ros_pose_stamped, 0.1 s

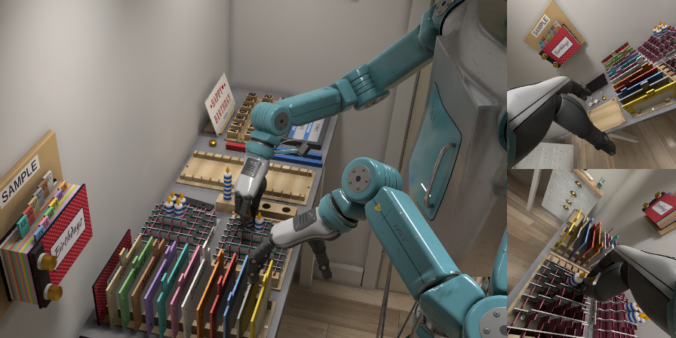R 456 -97 111, 2 4 -100, 50 87 4, 5, tips 15 34 124, 15 63 125, 7 45 63. L 390 230 267, 0 0 -100, -100 0 0, 96, tips 15 12 123, 21 -106 124, 4 -106 125. Base. Camera 480 1007 1016, -2 -82 -57, -100 0 3
right_pose: {position: {x: 0.4564, y: -0.0974, z: 0.1111}, orientation: {x: 0.256, y: 0.966, z: 0.020, w: 0.004}}
right_gripper: {position: 0.0048}
right_thumb: {thumb_x: 0.0153, thumb_y: 0.0339, thumb_z: 0.1241}
right_index: {index_x: 0.0152, index_y: 0.0627, index_z: 0.1253}
right_middle: {middle_x: 0.0069, middle_y: 0.0448, middle_z: 0.0631}
left_pose: {position: {x: 0.3904, y: 0.2299, z: 0.2667}, orientation: {x: 0.707, y: -0.707, z: 0.000, w: 0.000}}
left_gripper: {position: 0.0960}
left_thumb: {thumb_x: 0.0152, thumb_y: 0.0120, thumb_z: 0.1231}
left_index: {index_x: 0.0212, index_y: -0.1057, index_z: 0.1242}
left_middle: {middle_x: 0.0041, middle_y: -0.1062, middle_z: 0.1253}
base: {forward: 0.0000, left: 0.0000, turn_left: 0.000}

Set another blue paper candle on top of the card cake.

right_pose: {position: {x: 0.4563, y: -0.0972, z: 0.1110}, orientation: {x: 0.256, y: 0.966, z: 0.020, w: 0.004}}
right_gripper: {position: 0.0081}
right_thumb: {thumb_x: 0.0152, thumb_y: 0.0313, thumb_z: 0.1243}
right_index: {index_x: 0.0153, index_y: 0.0654, index_z: 0.1256}
right_middle: {middle_x: 0.0069, middle_y: 0.0449, middle_z: 0.0630}
left_pose: {position: {x: 0.3904, y: 0.2300, z: 0.2666}, orientation: {x: 0.707, y: -0.707, z: 0.000, w: 0.000}}
